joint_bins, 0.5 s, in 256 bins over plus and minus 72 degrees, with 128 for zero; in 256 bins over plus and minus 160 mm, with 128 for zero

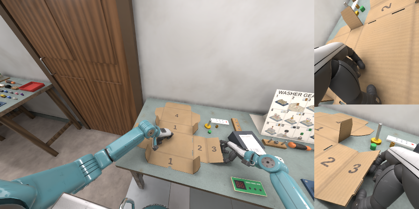R joints 10 31 -8 84 65 -51 -5, 471 -265 10, -5 51 -86, 99 11 0, 26, tips 16 18 106, 16 76 107, 6 44 74. L joints 28 14 -41 83 31 -56 -10, 480 53 -2, 1 0 -100, -70 71 -1, 26, tips 16 -18 106, 16 -74 107, 6 -44 74. Torso joints 370. Base. Head 13 42. Camera 128 19 632, 72 17 -67, 23 -97 0

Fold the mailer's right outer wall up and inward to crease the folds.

132 115 125 121 139 130 128 70 128 128 128 128 128 128 128 128 128 128 128 128 128 128 128 128 72 128 128 128 128 128 128 128 128 128 128 128 128 128 128 128
